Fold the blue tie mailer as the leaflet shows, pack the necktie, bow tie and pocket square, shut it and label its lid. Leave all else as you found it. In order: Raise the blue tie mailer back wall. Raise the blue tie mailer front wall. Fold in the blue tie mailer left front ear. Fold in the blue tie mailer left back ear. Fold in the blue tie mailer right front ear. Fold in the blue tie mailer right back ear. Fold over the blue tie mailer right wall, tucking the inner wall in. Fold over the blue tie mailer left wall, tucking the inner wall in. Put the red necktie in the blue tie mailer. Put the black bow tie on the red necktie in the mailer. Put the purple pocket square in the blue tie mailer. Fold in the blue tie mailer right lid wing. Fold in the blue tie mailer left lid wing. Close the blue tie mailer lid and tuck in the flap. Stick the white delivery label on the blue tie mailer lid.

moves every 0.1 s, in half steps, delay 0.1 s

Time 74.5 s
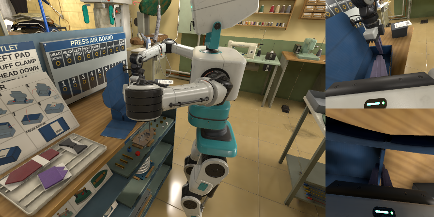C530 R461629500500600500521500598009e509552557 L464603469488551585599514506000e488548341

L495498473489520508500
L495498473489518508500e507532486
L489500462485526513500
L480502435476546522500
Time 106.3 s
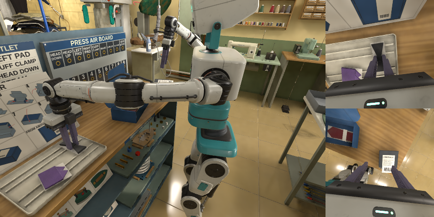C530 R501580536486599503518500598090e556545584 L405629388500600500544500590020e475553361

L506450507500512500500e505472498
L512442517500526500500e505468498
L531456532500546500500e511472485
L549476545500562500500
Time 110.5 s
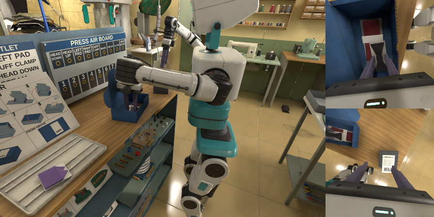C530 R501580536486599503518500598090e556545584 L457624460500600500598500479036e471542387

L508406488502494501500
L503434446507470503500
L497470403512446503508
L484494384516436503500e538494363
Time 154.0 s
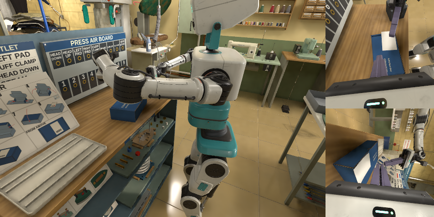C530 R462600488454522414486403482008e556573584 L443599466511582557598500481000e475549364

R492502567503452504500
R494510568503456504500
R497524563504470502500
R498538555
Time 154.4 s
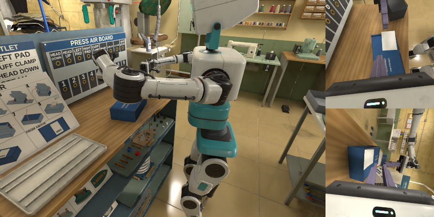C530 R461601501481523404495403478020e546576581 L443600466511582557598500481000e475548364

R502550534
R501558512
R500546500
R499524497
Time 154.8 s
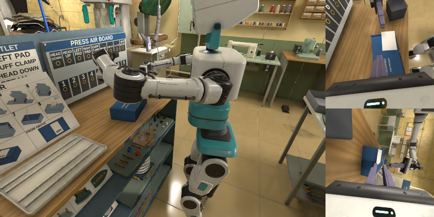C530 R460611509486524404497403476020e543580579 L443599466511582557598500481000e475548364

R501508498500500500500
hold
hold
R495502478500500500496
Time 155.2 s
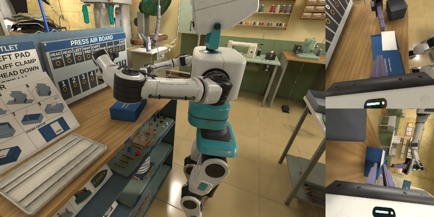C530 R460614509486524404497403477020e543581579 L443600466511582557598500481000e475549364

R492504461
R494504466
R498502486500500500484
R499500497
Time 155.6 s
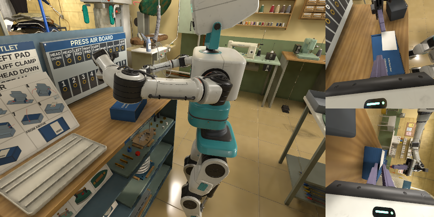C530 R459615503486524404497403477006e541582578 L443600466511582557598500481000e475549364

hold
hold
R500500500
R501486498
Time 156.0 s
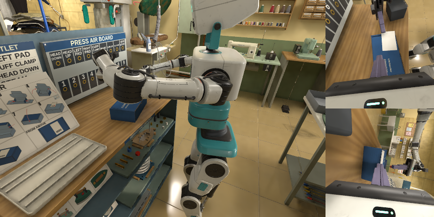C530 R459614503486523404497403477000e541582578 L443600466511582557598500481000e475549364

R500470496503500499500
R498464495
R498466495
R498470495
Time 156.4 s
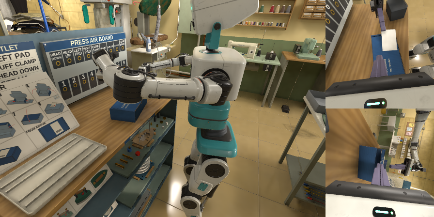C530 R459608501486524404497403476000e541579579 L443599466511582557598500481000e475549364

R498472495
R500482496
hold
hold
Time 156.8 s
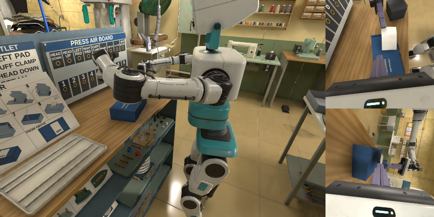C530 R459603500486524404497403476000e541578579 L443599466511582557598500481000e475549364

hold
R500502504504512497500
R503502508510524498500
R505500509512526497500
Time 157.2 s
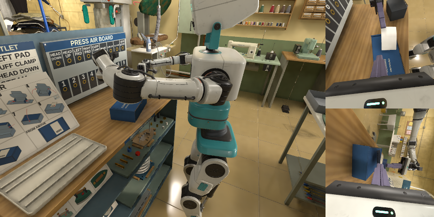C530 R459603501483525405495403475000e543577580 L443600466511582557598500481000e475549364

R503502508513526495500
R502502510511528496500
R505502509510528498500
R505504509508528497500
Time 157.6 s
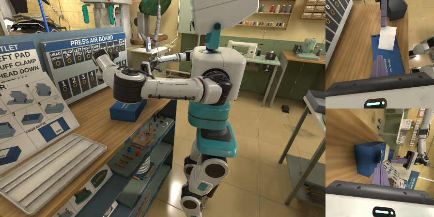C530 R459604503464535413486406468000e555572584 L443600466511582557598500481000e475549364

R503504508504528497500
R503504508501530498500
R505504509501530498500
R505502509503530499500
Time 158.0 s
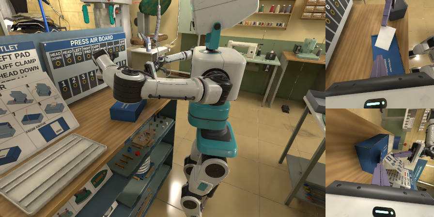C530 R460605505447539425477408469000e564567586 L443600466511582557598500481000e475549364

R505504509503528499500
R504502506501524498500
R502502505501520498500
R503502504501516498500
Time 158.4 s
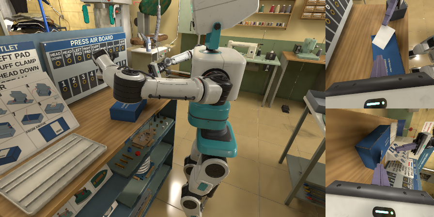C530 R462605506431540439470408473000e571564586 L443600466511582557598500481000e475549364

R501500503500512500500
hold
R499500502500502500500
hold
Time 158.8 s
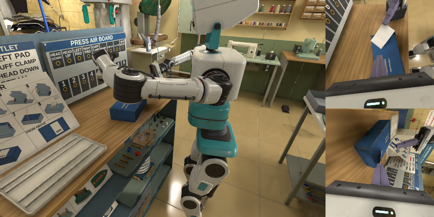C530 R462605507427540444468408475000e572564586 L443600466511582557598500481000e475549364

hold
R500502500500502500540
R500502500500502500540
R500500500500500500540
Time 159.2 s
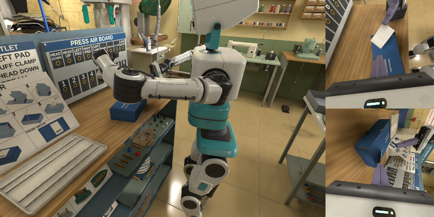C530 R462605507427540445468408476000e572564586 L443600466511582557598500481000e475549364

R500498500500498500540
R500500500500500500540
R500500500500500500540
R500500500500500500535
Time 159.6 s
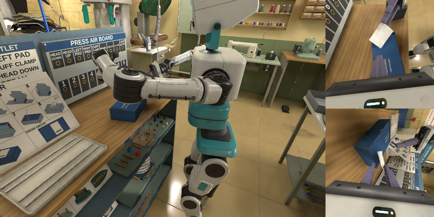C530 R462605507427540445468408476043e572564586 L443600466511582557598500481000e475549364

hold
hold
hold
R505498503
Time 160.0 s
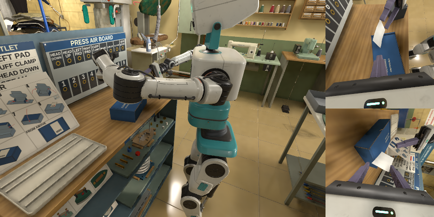C530 R462605507427540445468408476078e572564586 L443600466511582557598500481000e475549364

R517490510
R522484515
R513488510
hold
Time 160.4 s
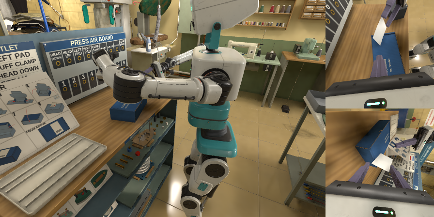C530 R465603509427540445468408476078e576562586 L443599466511582557598500481000e475549364

hold
hold
hold
hold
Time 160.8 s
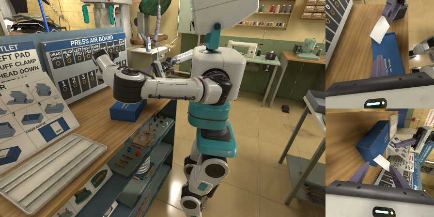C530 R465603509427540445468408475078e577562586 L443600466511582557598500481000e475549364

hold
hold
hold
R494506495500500500474
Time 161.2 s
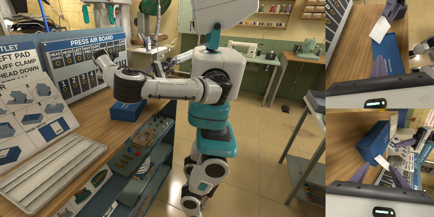C530 R465603509427540445468408476078e577562586 L443600466511582557598500481000e475549364

R487510490500500500460
R484512486500500500460
R485510484500500500460
R491504487
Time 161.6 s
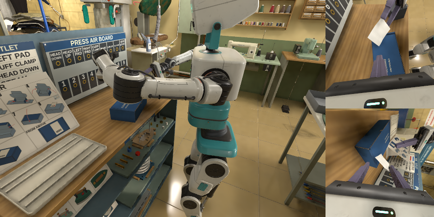C530 R463605507427540445468408475078e573563586 L443600466511582557598500481000e475549364

R496500489
hold
R501500498500500500460
R500500500500500500460
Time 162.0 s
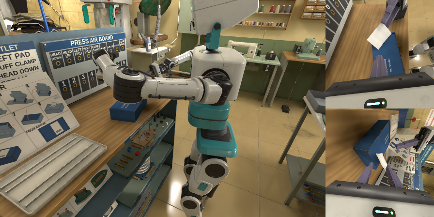C530 R461605505427540445468408475040e570564586 L443599466511582557598500481000e475548364

hold
hold
hold
hold
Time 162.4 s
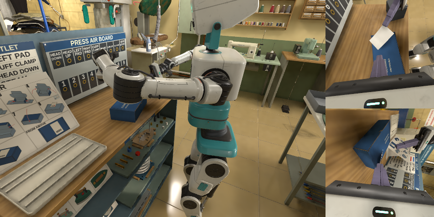C530 R461605505427540445468408475000e570564586 L443600466511582557598500481000e475549364

L503494493509484480500
L504488486521470461500
R501496494496496500500 L502490486521474466500
R501490494492494503500 L504492491514482476500
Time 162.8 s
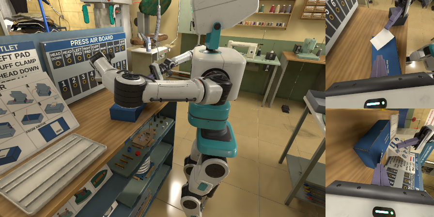C530 R461605505427540444468408476000e570564586 L444598464516574566599484494000e477553357

R500488496490492506500 L507494494509486480500
R500488496490492506500 L505494494511486481500
R497486496490494506500 L503494493511484481510
R498484495488494506500 L504494491512484479507
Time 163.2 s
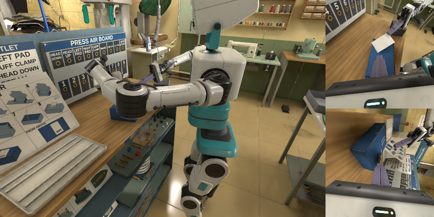C530 R461602504429533438473406481000e571565586 L445597462518565574595469504000e479557352

R499484493488492506500 L506494492514482476500
R498484490490490506500 L506494492514482476500
R496480489488490506500 L507494490516478472500
R499476484488488506500 L511494485520472463508
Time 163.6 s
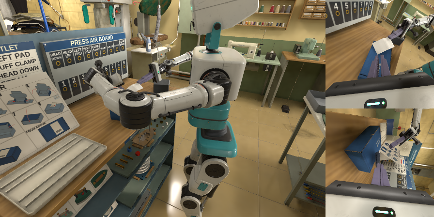C530 R461600502431526432477404487000e571567586 L446595461518555582588453512004e481560348

R500472478488486506500 L515492483525466457515
R499472475489486504500 L517492484527464453500
R500474478489486504500e479508499 L517494484527464453511
R500474478488486503500 L516494485526466455500
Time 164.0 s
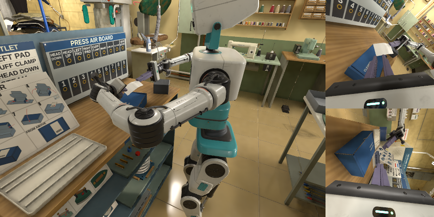C530 R461594498438517424482402493000e568570586 L449594457510534593564426520019e490567337

R500472478488486503500 L518494486526466455507
R500474478489486504500 L519496487527464453500
R498478481492488503500 L520496485526464455500
R498490490 L518496486525466457500
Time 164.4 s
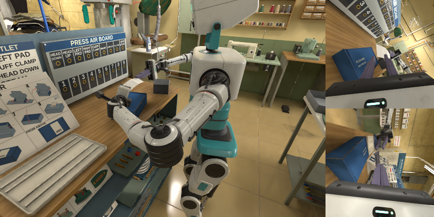C530 R461588493446508416485401500000e563573585 L453593454492514599528405516034e502573328

L514498489522472464500
L510500494512486479500
L504500497503496493500
hold
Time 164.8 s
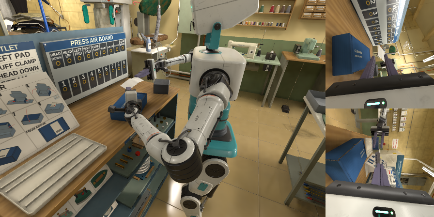C530 R460586492449507415485401501000e561574585 L456592452474504597500400504034e511578323

hold
R500486500 L500494509511500492500
R500470500 L499488515519500483500
R500466500 L497486516521500479500
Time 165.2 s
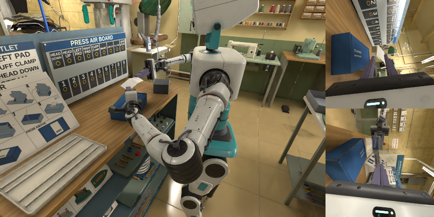C530 R460584492448507415485401501000e561573585 L456591453474500597495400498034e511582324

R500466500 L497484516523500480500
R500466500 L499486517523498480500
R500468500 L497486516523498480500
R500482500 L499486517523500480500
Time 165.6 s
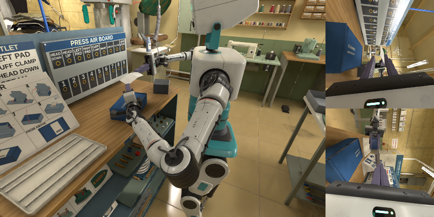C530 R460577492448507415485401501000e561570585 L456588457473488595479404481034e511591328

R500494500 L498486519519500483500
L493488528511500490500
L489490537
L487490536
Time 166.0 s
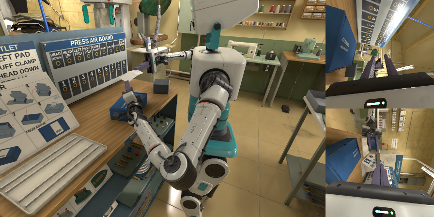C530 R460575492448507415485401501000e561570585 L455585461471479593469410470034e510598332

L489488532
L492490525
L495494515
L498498508
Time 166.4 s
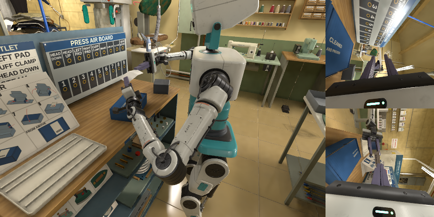C530 R460575492448507415485401501000e561570585 L452583468471479593469410470034e505600338

hold
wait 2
L498500499500500500466
hold
L500500500
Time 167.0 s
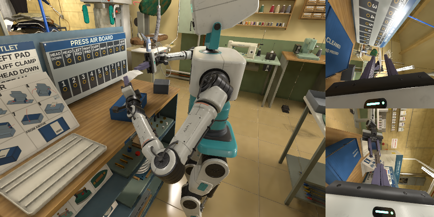C530 R460575492448507415485401501000e561570585 L452583469471479593469410470034e504601339

hold
hold
hold
hold
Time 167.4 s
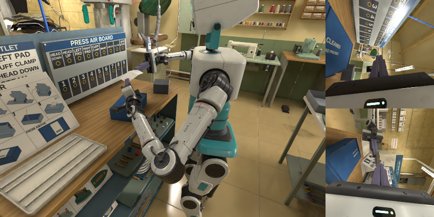C530 R460575492448507415485401501000e561570585 L452583469471479593469410470000e504601339

hold
hold
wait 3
R500500500500500500514
hold
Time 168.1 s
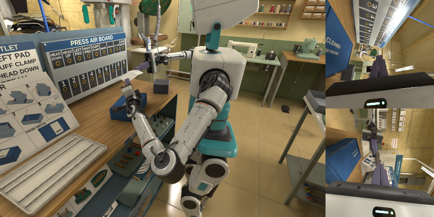C530 R460575492448507415485401501000e561570585 L452583469471479593469410470000e504601339

hold
hold
R504500506
R512498517
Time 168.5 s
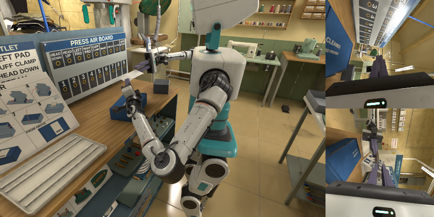C530 R461575492448507415485401501014e562570585 L452583469471479593469410470000e504601339

R516496527
R519494531
R520494532
R520494532
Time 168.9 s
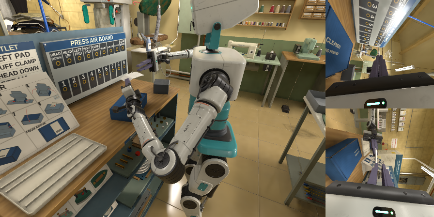C530 R465574499448507415485401501014e569566586 L452583469471479593469410470000e504601339

R515494525
R507496512
R503500504
hold
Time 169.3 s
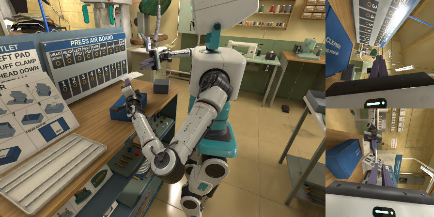C530 R467573503448507415485401501014e572564586 L452583469471479593469410470000e504601339

R499500502
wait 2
L502500501502502487500
L504500500502504472500
L504500500502506463500
